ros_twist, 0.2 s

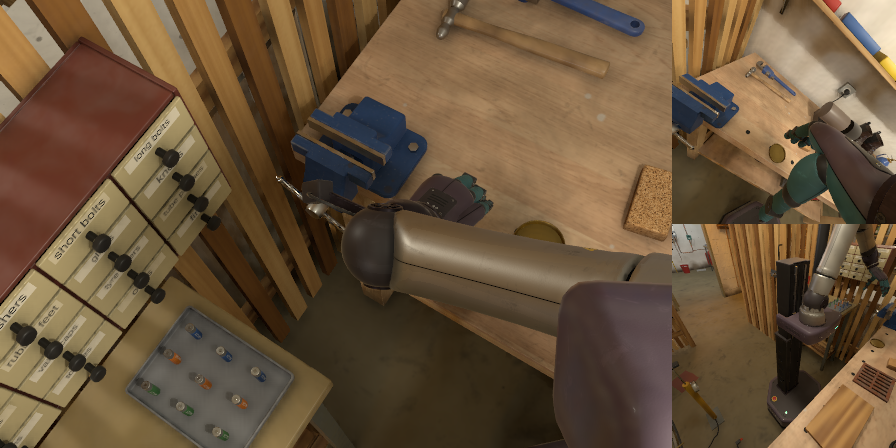R 166 450 269, 0 0 -100, 100 0 0, 96, tips 15 -12 123, 21 106 124, 4 106 125, -13 107 122, -28 104 102. Camera -142 266 1098, 28 32 -91, 55 -82 -12

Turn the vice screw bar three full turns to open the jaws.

twist: {linear: {x: 0.001, y: -0.001, z: 0.002}, angular: {x: 0.00, y: 0.00, z: 0.00}}
gripper: {position: 0.096}
thumb: {thumb_x: 0.018, thumb_y: 0.010, thumb_z: 0.002}
index: {index_x: 0.000, index_y: 0.007, index_z: -0.003}
middle: {middle_x: 0.000, middle_y: 0.000, middle_z: 0.000}
ring: {ring_x: 0.000, ring_y: 0.000, ring_z: 0.000}
little: {little_x: 0.000, little_y: 0.000, little_z: 0.000}
